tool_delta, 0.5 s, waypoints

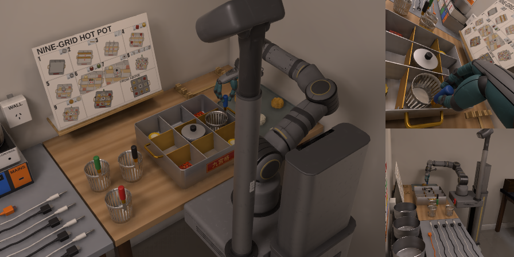R 82 955 1364, -6 99 -12, -100 -7 -2, 11, tips 12 26 105, 21 49 105, 5 51 105. Base. Camera 1109, -2 62 78, 100 3 0

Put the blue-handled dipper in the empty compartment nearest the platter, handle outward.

R500500500500500500515t500492500i500509500m500508500 B500500500
